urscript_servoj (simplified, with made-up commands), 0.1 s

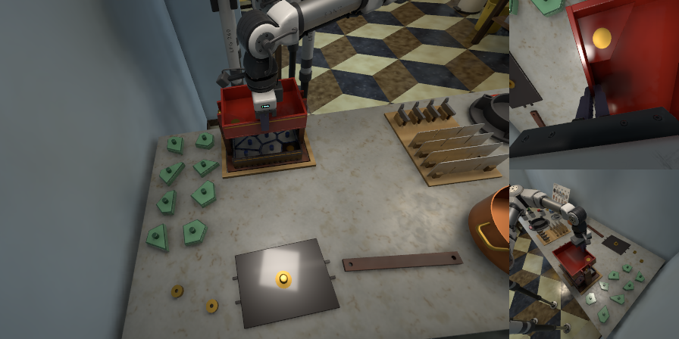R joints -54 106 85 128 75 84 15, 606 -77 194, 0 0 -100, -100 -2 0, 6. Torso joints 666. Base. Camera 1039 -104 623, -56 -2 -83, 9 99 -9
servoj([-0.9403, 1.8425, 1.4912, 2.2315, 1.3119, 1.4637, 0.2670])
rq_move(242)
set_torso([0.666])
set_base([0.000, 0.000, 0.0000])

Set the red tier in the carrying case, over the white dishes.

servoj([-0.9380, 1.8365, 1.5026, 2.2307, 1.3180, 1.4597, 0.2678])
rq_move(254)
